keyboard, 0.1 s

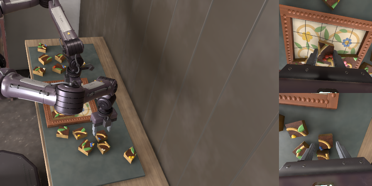R 35 1181 990, 0 100 1, 87 0 49, 63. L -133 1164 1207, -1 100 1, 40 1 -92, 43. Base. Camera 1245, 12 67 73, 98 -18 0

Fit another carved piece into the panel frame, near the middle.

L> d1 f1 w1 x10
